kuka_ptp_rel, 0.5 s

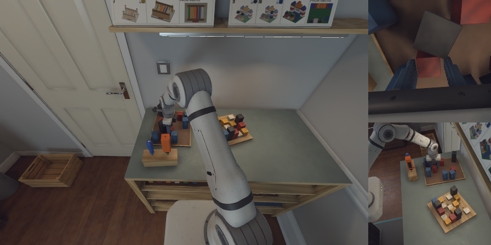R joints -24 48 89 0 43 -55, 611 250 66, 0 0 -100, 98 -17 0, 47. Torso joints 583. Base. Camera 4 151 755, 69 1 -72, 1 -100 0

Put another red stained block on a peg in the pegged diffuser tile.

PTP_REL {A1 0.00, A2 0.06, A3 -0.07, A4 0.00, A5 0.04, A6 0.00}
GRIP(29.7)
